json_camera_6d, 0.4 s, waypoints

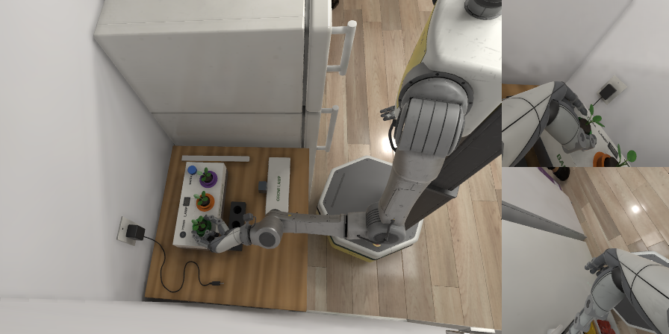R 557 -220 1374, -91 27 32, 27 -21 94, 104, tips 9 -10 133, 25 112 135, 7 113 135, -11 113 131. L -161 192 1082, -72 -41 55, 60 -78 20, 27, tips 14 -20 134, 16 -81 136, 7 -47 80, -11 -44 76. Base. Camera 2046, -13 -38 -92
{"right": {"position": [0.557, -0.220, 1.374], "rotation": [-0.325, -0.938, -0.117, 0.272, -0.212, 0.939], "gripper": 0.104, "thumb": [0.009, -0.010, 0.133], "index": [0.025, 0.112, 0.135], "middle": [0.007, 0.113, 0.135], "ring": [-0.011, 0.113, 0.131]}, "left": {"position": [-0.161, 0.192, 1.082], "rotation": [-0.347, -0.477, -0.807, 0.596, -0.777, 0.203], "gripper": 0.027, "thumb": [0.014, -0.020, 0.134], "index": [0.016, -0.081, 0.136], "middle": [0.007, -0.047, 0.080], "ring": [-0.011, -0.044, 0.076]}, "base": [0.000, 0.000, 0.000]}

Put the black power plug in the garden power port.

{"right": {"position": [0.557, -0.220, 1.373], "rotation": [-0.326, -0.938, -0.118, 0.272, -0.212, 0.939], "gripper": 0.104, "thumb": [0.009, -0.010, 0.133], "index": [0.025, 0.112, 0.135], "middle": [0.007, 0.113, 0.135], "ring": [-0.011, 0.113, 0.131]}, "left": {"position": [-0.130, 0.209, 1.026], "rotation": [-0.418, -0.479, -0.772, 0.547, -0.811, 0.207], "gripper": 0.018, "thumb": [0.015, -0.026, 0.134], "index": [0.017, -0.073, 0.136], "middle": [0.007, -0.047, 0.080], "ring": [-0.011, -0.043, 0.072]}, "base": [0.000, 0.000, 0.000]}
